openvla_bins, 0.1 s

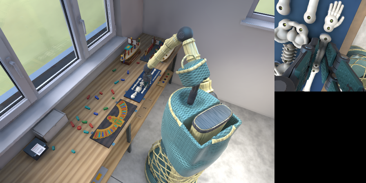R 98 -65 1861, -2 68 74, 89 35 -30, 17. Base. Camera 1348, 1 -68 -73

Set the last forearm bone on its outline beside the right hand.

128 129 129 128 128 128 29 128 128 128
